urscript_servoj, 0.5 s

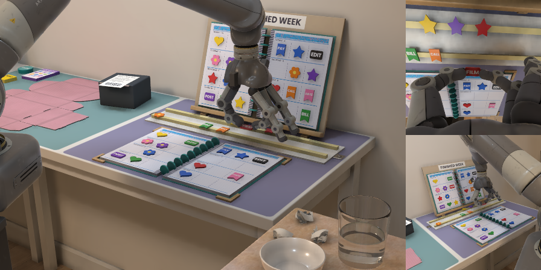R joints 16 53 -49 80 19 76 23, 506 -472 51, -1 -3 -100, -41 -91 3, 26, tips 0 -27 158, 30 112 167, 0 22 160, -30 113 166. Torso joints 724. Base. Camera -916 -667 589, 91 20 -36, 20 -98 -2
servoj([0.2862, 0.9233, -0.8572, 1.3966, 0.3346, 1.3219, 0.3935])
rq_move(211)
set_thumb([0.000, -0.027, 0.158])
set_index([0.030, 0.112, 0.167])
set_middle([0.000, 0.022, 0.160])
set_ring([-0.030, 0.113, 0.166])
set_torso([0.724])
set_base([0.000, 0.000, 0.0000])

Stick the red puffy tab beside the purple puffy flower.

servoj([-0.0560, 0.7265, -0.9842, 1.8447, 0.3438, 1.0477, 0.5282])
rq_move(236)
set_thumb([0.000, -0.025, 0.157])
set_index([0.030, 0.110, 0.168])
set_middle([0.000, 0.019, 0.159])
set_ring([-0.030, 0.111, 0.168])
set_base([0.000, 0.000, -0.0001])
